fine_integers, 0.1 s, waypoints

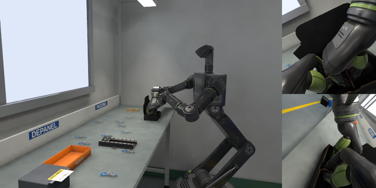R 438 -13 26, -1 3 -100, 38 93 2, 0, tips 15 37 124, 23 51 125, 6 52 124, -10 43 56, -22 42 51. L 474 26 29, 2 -28 -96, -96 26 -10, 0, tips 15 -38 124, 24 -51 126, 6 -52 125, -10 -43 56, -22 -42 51. Base. Camera 664 1716 444, -6 -99 -14, -100 6 1
43844,-1309,2601,-5977,-30708,-381,0,1483,3687,12415,2348,5119,12520,561,5202,12442,-1041,4280,5595,-2210,4158,5072,47365,2569,2873,17881,-23723,3572,0,1529,-3829,12389,2422,-5092,12569,580,-5204,12483,-1041,-4282,5575,-2193,-4156,5106,0,0,0

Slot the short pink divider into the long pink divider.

43836,-1332,2342,-5990,-30677,-305,627,1483,3294,12406,2344,5618,12512,561,5756,12438,-1075,4243,5562,-2170,4157,5066,47331,2584,2742,17878,-23725,3535,40,1633,-5057,11976,2159,-4354,12233,601,-4618,12153,-1065,-4315,5555,-2151,-4151,5102,1,4,1
